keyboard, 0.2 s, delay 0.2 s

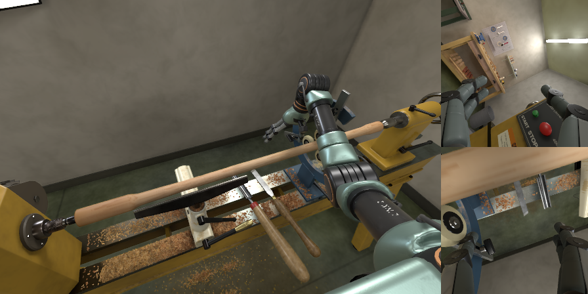R 249 550 578, -15 99 4, -98 -15 -12, 126, tips 0 -71 147, 12 74 147, -12 74 147. L -570 606 -243, -95 -26 -16, 16 -88 45, 90, tips 0 54 146, 12 -53 146, -12 -52 147. Base. Head -17 46. Camera 1659, 0 72 69, 100 0 0

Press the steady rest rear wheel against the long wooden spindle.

R> a6 f1 w8 i1 x1 thumb 0 -1 -1
